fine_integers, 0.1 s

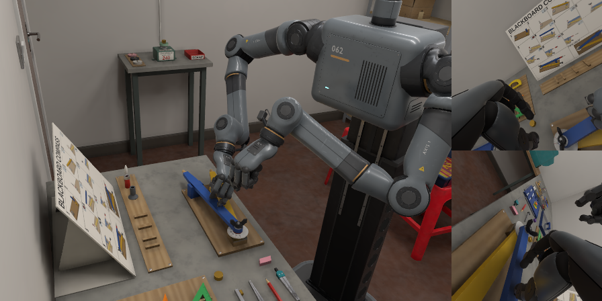R 421 -198 79, 48 -8 -88, 33 94 9, 13, tips 17 26 124, 25 67 125, 6 44 75, -13 40 67. L 441 -64 206, 0 1 -100, -100 10 0, 10, tips 17 -27 123, 25 -63 124, 6 -44 74, -13 -40 67. Camera 1057 527 791, -59 -64 -49, -76 65 6
42094,-19786,7917,4694,25966,124,1323,1685,2570,12373,2534,6723,12515,560,4363,7465,-1306,3978,6660,44119,-6442,20607,-21059,23276,99,999,1739,-2687,12266,2497,-6279,12357,560,-4393,7409,-1305,-3965,6674

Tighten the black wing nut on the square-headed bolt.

42131,-19963,7073,4824,26039,177,1358,2269,2588,12359,2530,6767,12496,560,4365,7477,-1322,3976,6672,44160,-6927,15837,-23483,20846,100,1466,1671,-2455,12394,2560,-6749,12519,560,-4399,7498,-1312,-3952,6696
